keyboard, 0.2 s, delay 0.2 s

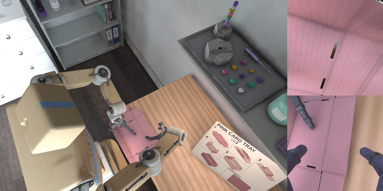R 97 1206 377, -49 79 36, 77 20 60, 88, tips 0 -55 146, 0 49 147. L -98 1301 459, 17 98 10, -76 6 65, 126, tips 0 102 126, 0 -102 129. Base. Camera 2058, 2 88 47, 100 -3 0

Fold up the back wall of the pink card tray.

R> a11 f22 s4 x9 thumb 0 1 0 index 0 2 0 L> i1 l2
